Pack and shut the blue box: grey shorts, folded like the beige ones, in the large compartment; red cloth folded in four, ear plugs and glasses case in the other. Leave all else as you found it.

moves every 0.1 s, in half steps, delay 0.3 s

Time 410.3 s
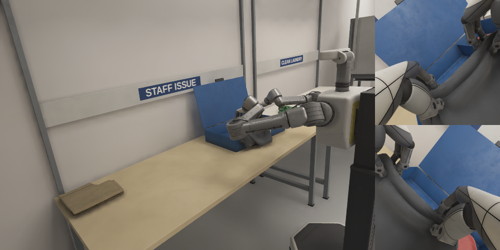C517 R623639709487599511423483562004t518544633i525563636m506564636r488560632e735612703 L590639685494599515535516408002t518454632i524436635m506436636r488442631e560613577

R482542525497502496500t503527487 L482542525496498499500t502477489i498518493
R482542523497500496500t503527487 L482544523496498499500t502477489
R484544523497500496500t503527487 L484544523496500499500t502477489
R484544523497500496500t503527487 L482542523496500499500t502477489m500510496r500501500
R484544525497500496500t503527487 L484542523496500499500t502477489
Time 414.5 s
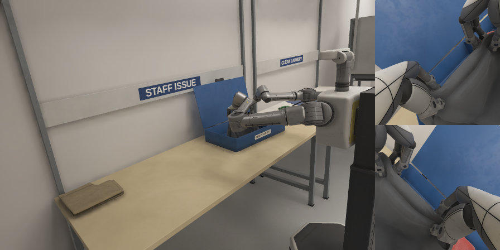C517 R611638727494600504423493563004t518544633i525563636m506564636r488559632e722604702 L577638702497600506536507407001t518454633i525437636m507437636r488444632e565606590

R503466493t503527487 L505466493t503473487
R501482496t503527487 L501482496t503473487
Rt503527487 Lt503473487
Rt503527487 Lt503473487
R502496498t503527487 Lt503473487
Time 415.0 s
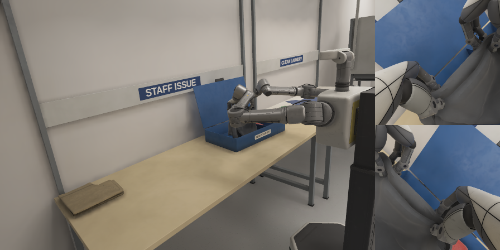C517 R612625725494600504423493563004t518544633i525563636m506564636r488559632e722597703 L578625701497600506536507407001t518454633i524437636m507437637r488445631e565599590

Rt503527487 Lt503473487
Rt503527487 Lt503473487
Rt503527487 Lt503473487
Rt503527487 Lt503473487
Rt503527487 Lt503473487
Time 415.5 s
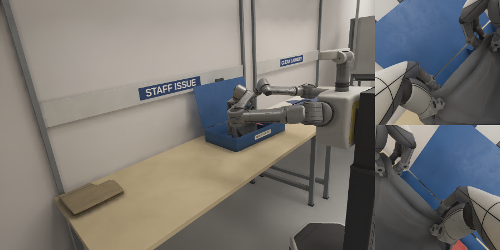C517 R612624725495600504423493563004t518544633i525563636m506564636r488559632e722597703 L578624701497600506536507407001t518454633i524437636m507437637r488445631e565598590

Rt503527487 Lt503473487
Rt503527487 Lt503473487
Rt503527487 Lt503473487
Rt503527487 Lt503473487
Rt503527487 Lt503473487
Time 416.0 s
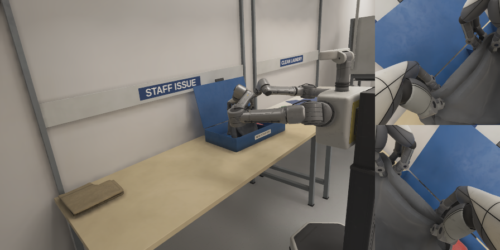C517 R612625725495600504423493563004t518544633i525563636m506564636r488559632e722597703 L578625701497600506536507407001t518454633i524437636m507437637r488445631e565598590

Rt503527487 Lt503473487
Rt503527487 Lt503473487
Rt503527487 Lt503473487
Rt503527487 Lt503473487
Rt503527487 Lt503473487
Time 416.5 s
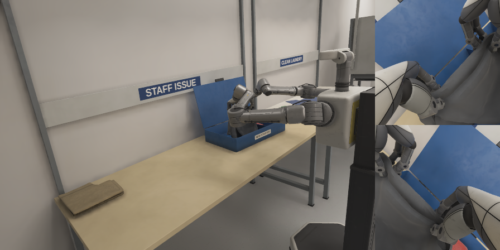C517 R612625725495600504423493563004t518544633i525563636m506564636r488559632e722597703 L578625701497600506536507407001t518454633i524437636m507437637r488445631e565598590

Rt503527487 Lt503473487
Rt503527487 Lt503473487
Rt503527487 Lt503473487
Rt503527487 Lt503473487
Rt503527487 Lt503473487
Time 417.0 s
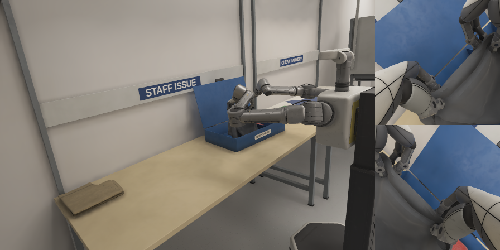C517 R612625725495600504423493563004t518544633i525563636m506564636r488559632e722597703 L578625701497600506536507407001t518454633i524437636m507437637r488445631e565598590

Rt503527487 Lt503473487
Rt503527487 Lt503473487
Rt503527487 Lt503473487
Rt503527487 Lt503473487
Rt503527487 Lt503473487
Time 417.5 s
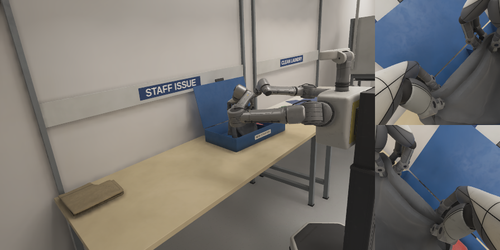C517 R612625725495600504423493563004t518544633i525563636m506564636r488559632e722597703 L578625701497600506536507407001t518454633i524437636m507437637r488445631e565598590

Rt503527487 Lt503473487
Rt503527487 Lt503473487
Rt503527487 Lt503473487
Rt503527487 Lt503473487
Rt503527487 Lt503473487
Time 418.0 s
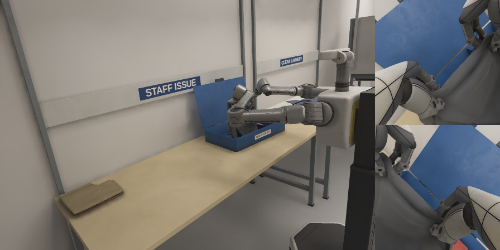C517 R612625725495600504423493563004t518544633i525563636m506564636r488559632e722597703 L578625701497600506536507407001t518454633i524437636m507437637r488445631e565598590

Rt503527487 Lt503473487
Rt503527487 Lt503473487
Rt503527487 Lt503473487
R505494495t503527487 L503494493t503473487
R510486486t503527487 L510486486t503473487
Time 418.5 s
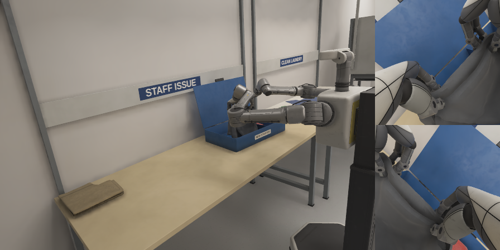C517 R612625725495600504423493563004t518544633i525563636m506564636r488559632e722597703 L578625701497600506536507407001t518454633i524437636m507437637r488445631e565598590

R517476479t503527487 L516476477t503473487
R520468474t503527487 L520468472t503473487
R520470474t503527487 L518470475t503473487
R513476480t503527487 L513476482t503473487
R507486491t503527487 L506486489t503473487e498486498
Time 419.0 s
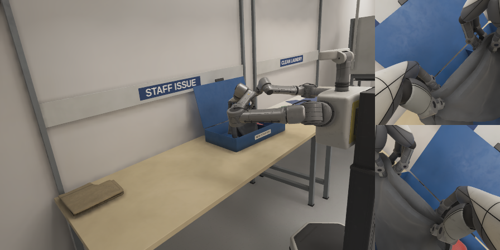C517 R613622723494600504423493563004t518544633i525563636m506564636r488559632e723596704 L580622698497600506536507407001t518454633i524437636m507437637r488445631e564598589

R498496502500500498500t503527487 L498496500t503473487e503492508
R492506512499500496500t503527487 L492506512498500498500t503473487e509502515
R482514523497500496500t503527487 L484516525496500499500t503473487e514502522
R477524530497500496500t503527487 L479526530496500499500t503473487
R477524532498500498500t503527487 L477522532498500498500t503473487
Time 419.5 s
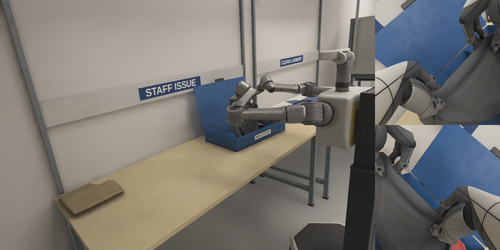C517 R615618720495600504422494563004t518544633i525563636m506564636r488559632e724594704 L582618696497600506536507407001t518454633i524437636m507437637r488445631e563595587

R482526527500500498500t503527487 L480526528498500498500t503473487
R484526523500500498500t503527487 L482526523498500500500t503473487
R485526521500500498500t503527487 L485526521498500500500t503473487
R485528519500500498500t503527487 L485528519498500500500t503473487r500501500
R487528518t503527487 L487530518t503473487
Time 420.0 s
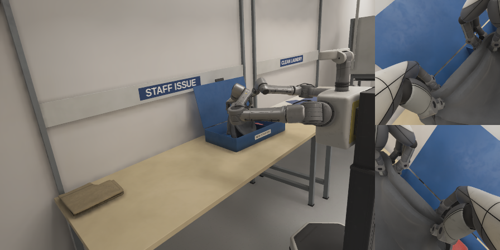C517 R610624727498600501422498563004t518544633i525563636m506564636r488559632e718595703 L576624703500600502536502407001t518454633i524437636m507437637r488445631e566596593

R490524512500500500500t503527487 L490524512500500500500t503473487
R495516507500500500500t503527487 L495514507500500500500t503473487
Rt503527487 Lt503473487
Rt503527487 L502500498t503473487
Rt503527487 Lt503473487
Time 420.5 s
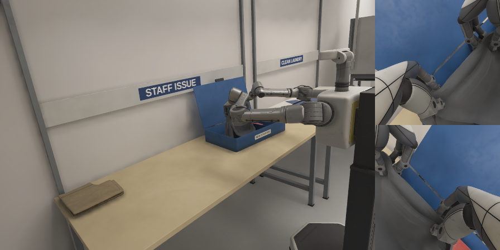C517 R606633733500600500422500563004t518544633i525563636m506564636r488559632e713598701 L572633708500600500536500407001t518454633i524437636m507437636r488445631e569599597

Rt503527487 Lt503473487
Rt503527487 Lt503473487
Rt503527487 Lt503473487
Rt503527487 Lt503473487
Rt503527487 Lt503473487
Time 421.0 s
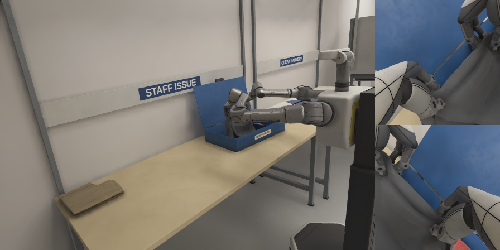C517 R606633733500600500422500563004t518544633i525563636m506564636r488559632e713599701 L572633709500600500536500407001t518454633i524437636m507437636r488445631e570600597

Rt503527487 Lt503473487
Rt503527487 Lt503473487
Rt503527487 Lt503473487
Rt503527487 Lt503473487
Rt503527487 Lt503473487
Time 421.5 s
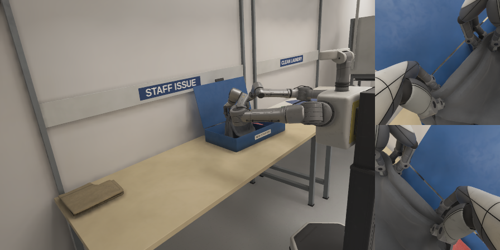C517 R606633733500600500422500563004t518544633i525563636m506564636r488559632e713599701 L572633709500600500536500407001t518454633i524438636m507437636r488445631e570600597

Rt503527487 Lt503473487
Rt503527487 Lt503473487
Rt503527487 Lt503473487
Rt503527487 Lt503473487
Rt503527487 Lt503473487
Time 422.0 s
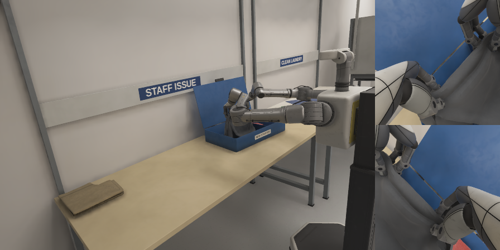C517 R606633733500600500422500563004t518544633i525563636m506564636r488559632e713599701 L572633709500600500536500407001t518454633i524438636m507437636r488445631e570600597

Rt503527487 Lt503473487
Rt503527487 Lt503473487
Rt503527487 Lt503473487
Rt503527487 Lt503473487
Rt503527487 Lt503473487
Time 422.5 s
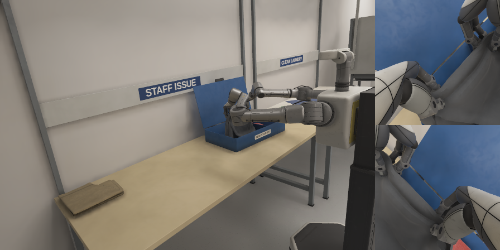C517 R606633733500600500422500563004t518544633i525563636m506564636r488559632e713599701 L572633709500600500536500407001t518454633i524437636m507437636r488445631e570600597

R502494498t503527487 L502492498t503473487
R502482498502500502500t503527487 L502482498502500502500t503473487
R502468500503500504500t503527487 L502468498505500503500t503473487
R500452500505500507500t503527487 L500452498509500503500t503473487
R498444502508500509500t503527487 L498444500511500504500t503473487
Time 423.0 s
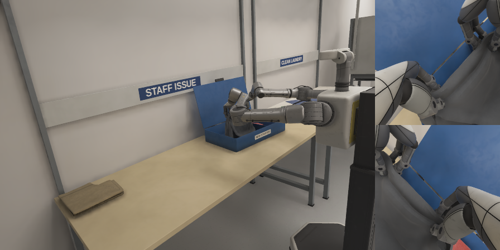C517 R606633733500600500422500563004t518544633i525563636m506564636r488559632e713599701 L572633709500600501536500407001t518454633i524438636m507437636r488445631e570599597

R497444505508500509500t503527487 L495444505511500504500t503473487
R495448507508500509500t503527487e496478501 L495450507511500504500t503473487
R493456509508500509500t503527487 L493456509511500504500t503473487
R492458514508500509500t503527487 L490460512511500504500t503473487e503482504
R489462518508500509500t503527487 L485462517511500504500t503473487e505480507
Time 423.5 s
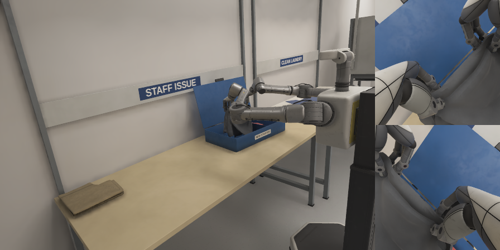C517 R605622734494600505422492563004t518544633i525563636m506564636r488559632e714595701 L571622710497600508536508407001t518454633i524437636m507437637r488445631e569596596

R484466523508500509500t503527487 L481466521511500504500t503473487e511490516
R479472530508500509500t503527487 L479470530511500504500t503473487e517492526
R476474535507500507500t503527487 L476474535509500503500t503473487e523492528
R479482530505500505500t503527487 L479482530507500503500t503473487e523496528
R485486521505500505500t503527487 L485488521507500503500t503473487i497521491e516496522
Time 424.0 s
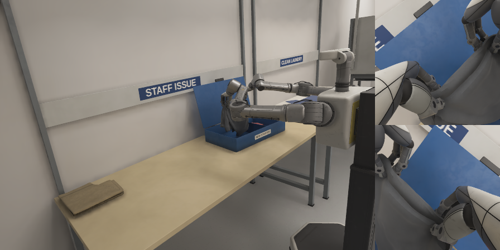C517 R601611740485598512424481562004t518544633i525564636m506564636r488559632e713591701 L567611716493598518535519408001t518454633i524437636m507437637r488445631e569592597

R495492509t503527487 Lt503473487
Rt503527487 Lt503473487
Rt503527487 L501496496t503473487
Rt503527487 Lt503473487
Rt503527487 L502498498t503473487
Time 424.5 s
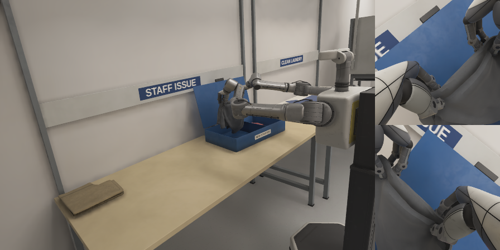C517 R596608747482597515424476561004t518544633i525564636m506564636r488559632e708589700 L562608722491597522535524409001t518454633i524437636m507437637r488445631e572590602

Rt503527487 Lt503473487 B503500500
Rt503527487 Lt503473487 B510500500
R500498498t503527487 Lt503473487 B520500500
Rt503527487 Lt503473487 B530500500
Rt503527487 Lt503473487 B536500500
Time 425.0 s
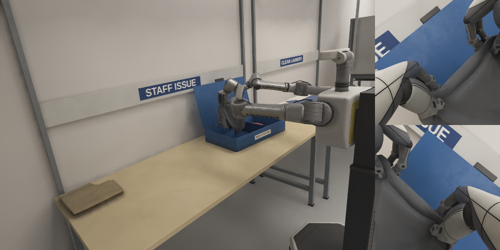C517 R596608747481597516424476561004t518544633i525564636m506564636r488559632e708590700 L562608723491597523535524409001t518454633i524437636m507437637r488445631e572590602

Rt503527487 Lt503473487 B538500500
Rt503527487 Lt503473487 B536500500
Rt503527487 Lt503473487 B530500500
Rt503527487 Lt503473487 B521500500
Rt503527487 Lt503473487 B510500500
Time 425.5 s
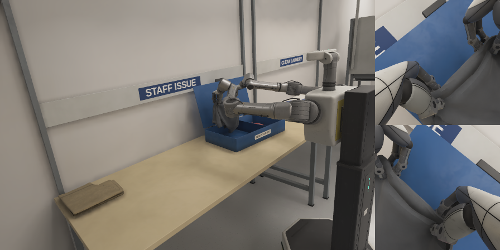C517 R585609762482597515424476561004t518544633i525564636m506564636r488559632e698590712 L551609737491597522535524409001t518454633i524437636m507437637r488445631e563590614

Rt503527487 Lt503473487
Rt503527487 Lt503473487
Rt503527487 Lt503473487
Rt503527487 Lt503473487
Rt503527487 Lt503473487
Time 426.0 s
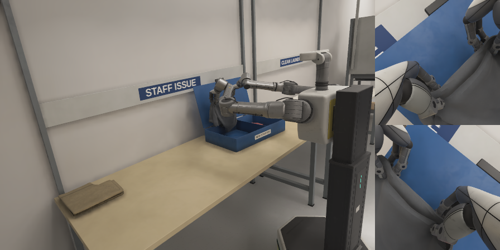C517 R581608767481597516424476561004t518544633i525564636m506564636r488559632e694589720 L548608742491597522535524409001t518454633i524437636m507437637r488445631e557590621

Rt503527487 Lt503473487
Rt503527487 Lt503473487
Rt503527487 Lt503473487
Rt503527487 Lt503473487
Rt503527487 Lt503473487
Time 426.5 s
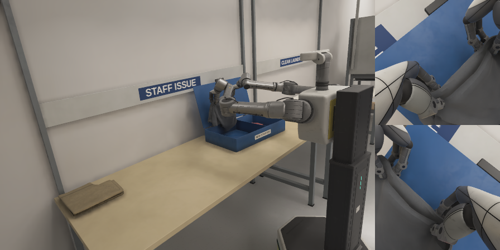C517 R581608767481597515424476561004t518544633i525564636m506564636r488559632e693590720 L547608743491597522535524409001t518454633i524437636m507437637r488445631e557590622

Rt503527487 Lt503473487
Rt503527487 Lt503473487
Rt503527487 Lt503473487
R505500493t503527487 L505500493t503473487
R510506488t503527487 L508506486t503473487
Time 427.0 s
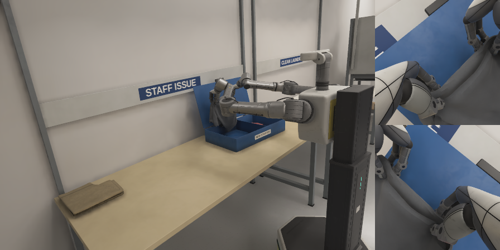C517 R581608767481597515424476561004t518544633i525564636m506564636r488559632e693590720 L547608742491597522535524409001t518454633i524437636m507437637r488445631e557590622

R515514481t503527487 L515514479t503473487
R520522472t503527487 L520522472t503473487
R523530468t503527487 L523530468t503473487
R525532467t503527487 L525532467t503473487
R525532467t503527487 L523532468t503473487
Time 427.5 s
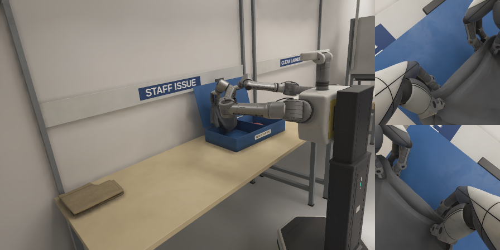C517 R583611764481597516424475561004t518544633i525564636m506564636r488559632e696591721 L550611740491597523535524409001t518454633i524437636m507437637r488445631e556591620

R523532468t503527487 L523532468t503473487
R523532468t503527487 L523532468t503473487
R523532468t503527487 L523534468t503473487
R523534468t503527487 L523534468t503473487
R521534470t503527487 L521534468t503473487
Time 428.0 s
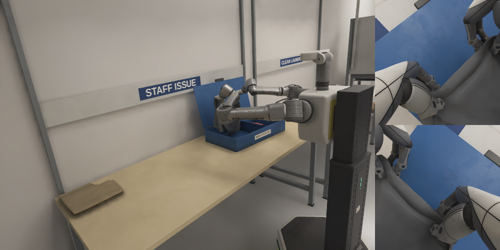C517 R589620756481597516425475561004t518544633i525564636m506564636r488559632e704599723 L556620732491597523535525409001t518454633i524437636m507437637r488445631e552599613

R521534470t503527487e518520501 L521536470t503473487e492520479
R521536470t503527487 L521536470t503473487e495524483
R521536470t503527487 L521536470t503473487e497528484
R522536472t503527487 L522536472t503473487e497526482
R520536472t503527487 L520538472t503473487
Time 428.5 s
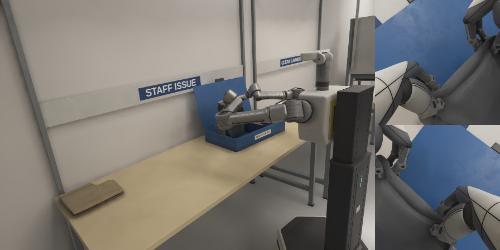C517 R595630748481597516424475561004t518544633i525564636m506564636r488559632e711606723 L561630724491597523535524409001t518454633i524437636m507437637r488445631e549606606

R520538472t503527487 L520538472t503473487
R519538470498500500500t503527487 L520538472t503473487
R519538470498500498500t503527487 L520538472498500498500t503473487
R520536472497500496500t503527487 L520536472496500499500t503473487
R520536472497500494500t503527487 L520536472494500499500t503473487
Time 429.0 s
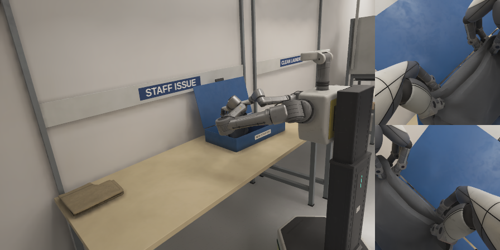C517 R600640741481597516425476561004t518544633i525564636m506564636r488559632e716613722 L566640717491597523535524409001t518454633i524437636m507437637r488445631e548613601

R520538472495500495500t503527487 L520538472493500497500t503473487
R518538473495500497500t503527487 L520538472493500497500t503473487
R518534475497500496500t503527487 L518534475t503473487
R515526479497500496500t503527487 L513526482496500499500t503473487
R510516488497500496500t503527487 L508516486t503473487
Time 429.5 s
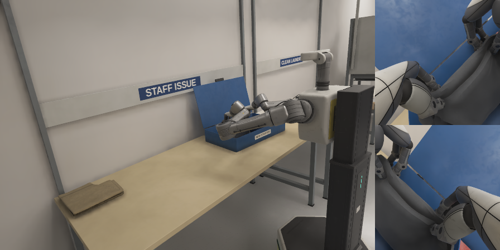C517 R605650734484598513424480562004t518544633i525564636m506564636r488559632e720619721 L571650710493598519535520409001t518454633i524437636m507437637r488445631e548620597

R505506493t503527487 L505506493t503473487
Rt503527487 Lt503473487
Rt503527487 Lt503473487
Rt503527487 Lt503473487
Rt503527487 Lt503473487
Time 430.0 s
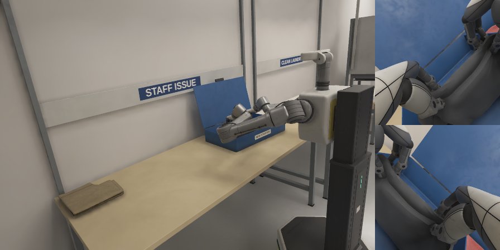C517 R608656731486598511424483562004t518544633i525563636m506564636r488559632e722623720 L574656706494598516535517408001t518454633i524437636m507437637r488445631e548624594

Rt503527487 Lt503473487
R500498500t503527487 Lt503473487
Rt503527487 L502498498t503473487
Rt503527487 Lt503473487
Rt503527487 Lt503473487
Rt503527487 Lt503473487
Rt503527487 Lt503473487
Rt503527487 Lt503473487
Rt503527487 Lt503473487
Rt503527487 Lt503473487
Rt503527487 Lt503473487
Rt503527487 Lt503473487
R503504495t503527487e498494502 L505504493t503473487
R508510488498500498500t503527487e500500500 L508512488498500498500t503473487
R513518482497500494500t503527487e502508498 L511520482493500497500t503473487
R516528477495500493500t503527487e501512496 L517526479491500497500t503473487
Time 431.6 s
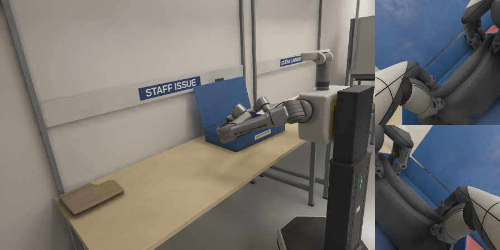C517 R607656731487598511423483562004t518544633i525563636m506564636r488559632e722623720 L574656706494598516535517408001t518454633i524437636m507437637r488445631e548624595

R516530475495500493500t503527487e501512496 L518530477491500497500t503473487
R516530477495500493500t503527487e501512496 L518530477491500497500t503473487
R516528477495500493500t503527487e501510496 L516528477491500497500t503473487
R516526477493500493500t503527487 L517526479491500497500t503473487
R515524479493500493500t503527487 L515524479491500497500t503473487m499512494
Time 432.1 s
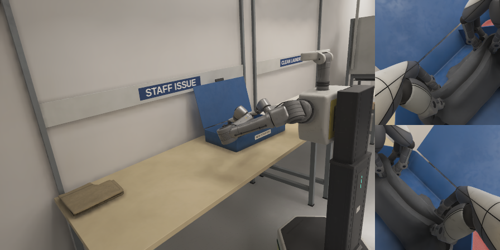C517 R610662727491599508423488562004t518544633i525563636m506564636r488559632e723624719 L577662702496599511536512407001t518454633i524437636m507437637r488445631e548626593

R513524482495500493500t503527487 L515524479491500495500t503473487
R513522482495500493500t503527487 L513522482491500495500t503473487e500502500
R513522482495500493500t503527487 L513522482491500497500t503473487e500500502
R511522482495500493500t503527487 L511520484491500497500t503473487
R509520484495500493500t503527487 L512520486491500497500t503473487
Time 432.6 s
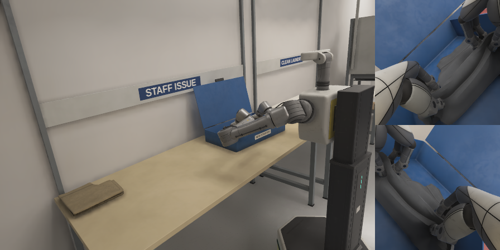C517 R615669721497600502422496563004t518544633i525563636m506564636r488559632e724627718 L581669696499600503536504407001t518455633i524438636m507437636r488445631e549629592

R508516488495500493500t503527487 L508518488493500497500t503473487
R508516490t503527487 L506516489493500497500t503473487
R507514491497500496500t503527487 L507516491t503473487
R507514493t503527487 L507514493t503473487
R503512495t503527487 L505512493498500500500t503473487
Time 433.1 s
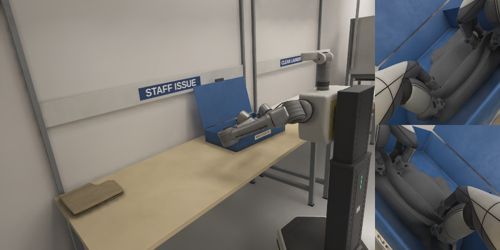C517 R617675717503600497422504563004t518544633i525563635m506564636r488559632e724628718 L584675692502600496536496407001t518455633i524438636m507438636r488445631e550629592

R503508495t503527487 L503508495t503473487
R502506498500500498500t503527487 Lt503473487
Rt503527487 Lt503472487
Rt503527487 Lt503472487
Rt503527487 Lt503472487
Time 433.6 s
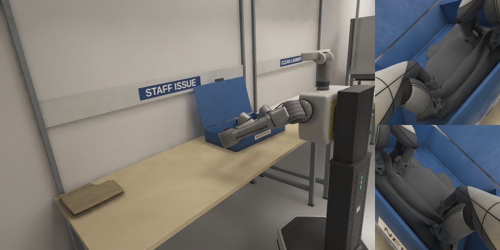C517 R619678715505600496422506563004t518544633i525563635m506564636r488559632e724630717 L585678691502600494536493407001t518455633i524438636m507438636r488446631e550631592

Rt503527487 Lt503472487
Rt503527487 Lt503472487
Rt503527487 Lt503472487
Rt503527488i497482493 Lt503473487
R500500500t502520492i498485495m500491497r500499499 L498500500t502480491i498515494m499509496r500498500
R498500502498500500500t500505498i500494498m500496498r500503499 Lt500494498i500508498m499505498r500495500
R499500504t499494501i501501500m500501500r500507499 L496498503t499507500i501499499m499498499r500492500
R499498504t499495501i500500499m500499500r501504500 L496498503498500498500t499505501i500501499m500501499r500495500
R498496502500500498500t499493501i500504500m500503500r501505500 L498496502t499507500i500496499m500497499r500494500
R498496502t499497500i500502500m500501500r500501500 L498496502i500497500m500499500r500497500
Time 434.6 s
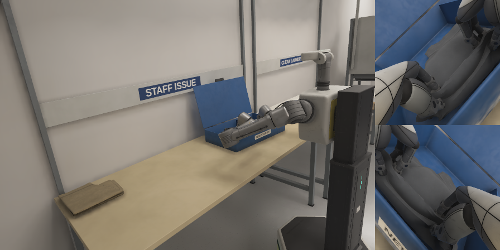C517 R618678715506600496423507563004t517543634i525563636m507563636r488559632e724630717 L585679691502600493536493407002t518455634i524438636m507438636r488445631e550631592

R498496502t499494499i500504500m500504499r500504500 L498494502t499507500i500495500m500495500r500494500
R498496500t499492499i500506500m500506500r500506500 L498496502t498510500i500493501m500493501r500493500
Rt499491499m500506500r500506500 L500496500t499507500i500493500m500493500r500493500
Lt500502500i500495500
Li500498500
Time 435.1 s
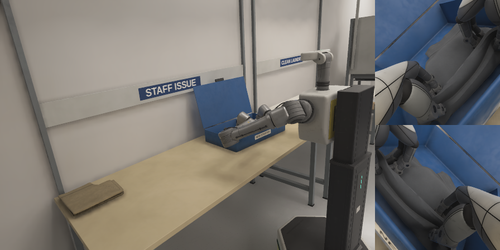C517 R618678717507600495423509563016t516534634i525566635m507566635r489566631e723629717 L584678692503600492536492407014t516465634i525435635m506435635r488435631e550630593

Rt500502501
R502496500t501504501
R502492498 L502494498
R502486498 L502486498
R502476498 L502476498
